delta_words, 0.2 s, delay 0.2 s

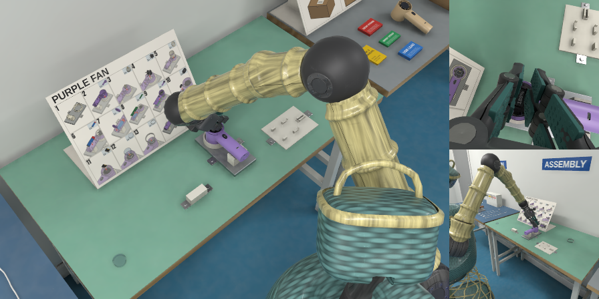R -17 1087 943, 38 77 51, 67 15 -73, 13. Base. Camera 1189, 0 79 61, 100 0 0

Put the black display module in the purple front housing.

R left 1 down 2 near 4 tipaway 0 close 4 B500500500
